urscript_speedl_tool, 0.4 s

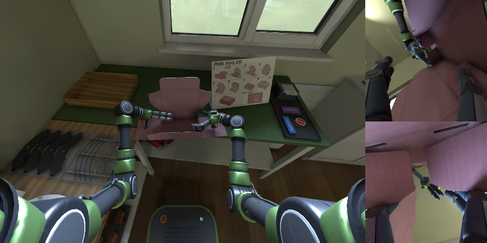R 61 609 485, -98 18 -3, 1 -8 -100, 76, tips 0 -47 145, 12 46 147, -12 46 147. L -80 590 486, 98 21 -3, -16 80 58, 126, tips 0 75 146, 12 -74 147, -12 -74 147. Base. Head 0 52. Camera 687, 0 79 61, 100 0 0

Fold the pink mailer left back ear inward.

speedl(in_tool([-0.001, 0.001, 0.000, 0.00, 0.00, 0.00]), a=5) # right
rq_move(97) # right
set_thumb([0.000, 0.000, 0.000]) # right
set_index([0.000, 0.000, 0.000]) # right
set_middle([0.000, 0.000, 0.000]) # right
speedl(in_tool([0.147, -0.065, -0.137, 0.04, -0.12, 0.07]), a=5) # left
rq_move(0) # left
set_thumb([0.000, 0.000, 0.000]) # left
set_index([0.000, 0.000, 0.000]) # left
set_middle([0.000, 0.000, 0.000]) # left
set_base([0.000, 0.000, 0.000])
set_head([0.00, 0.00])
